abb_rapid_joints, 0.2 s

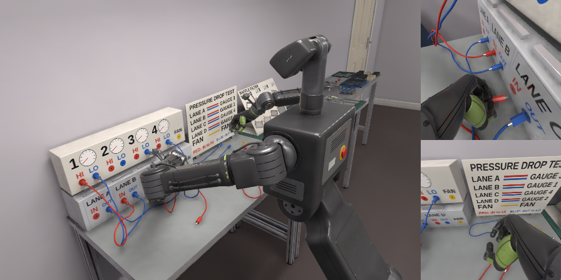R joints 86 72 -88 126 59 -52 97, 475 -207 189, 12 57 -81, 94 -33 -9, 4, tips 17 33 107, 18 61 108, 6 43 74, -10 40 66, -22 39 59. L joints 75 33 -96 87 46 -82 166, 587 199 17, 47 -27 -84, 0 -95 31, 0, tips 17 -37 106, 20 -54 109, 7 -45 62, -10 -43 56, -22 -42 51. Torso joints 426. Base. Camera -299 785 738, 62 -66 -42, -75 -66 -6
T_ROB_R: MoveAbsJ [85.8,72.5,-88.3,125.6,59.0,-51.9,96.7], vmax, fine, tool0;
T_ROB_R: g_MoveTo 4.3;
T_ROB_R: Set_thumb [17.4,32.9,106.7];
T_ROB_R: Set_index [18.1,61.4,108.4];
T_ROB_R: Set_middle [6.2,43.0,74.4];
T_ROB_R: Set_ring [-9.7,39.9,65.8];
T_ROB_R: Set_little [-21.5,39.0,59.3];
T_ROB_L: MoveAbsJ [74.5,32.8,-96.1,86.6,46.4,-82.0,165.9], vmax, fine, tool0;
T_ROB_L: g_MoveTo 0.0;
T_ROB_L: Set_thumb [16.7,-37.2,106.3];
T_ROB_L: Set_index [20.4,-54.0,108.6];
T_ROB_L: Set_middle [6.6,-44.7,62.1];
T_ROB_L: Set_ring [-10.1,-42.8,55.9];
T_ROB_L: Set_little [-21.8,-41.5,51.0];
Set_torso [425.8];
Set_base [0.0,0.0,0.0];

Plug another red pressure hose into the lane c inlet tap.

T_ROB_R: g_MoveTo 4.4;
T_ROB_R: Set_thumb [17.3,32.7,106.7];
T_ROB_R: Set_index [18.0,61.3,108.4];
T_ROB_R: Set_middle [6.1,43.1,74.6];
T_ROB_R: Set_ring [-9.8,39.9,65.8];
T_ROB_R: Set_little [-21.4,39.0,59.1];
T_ROB_L: MoveAbsJ [74.8,33.4,-95.8,86.4,46.7,-81.8,165.0], vmax, fine, tool0;
T_ROB_L: Set_thumb [18.6,-42.8,103.9];
T_ROB_L: Set_index [20.5,-47.2,104.6];
T_ROB_L: Set_ring [-10.2,-42.7,55.8];
T_ROB_L: Set_little [-21.3,-41.1,51.4];
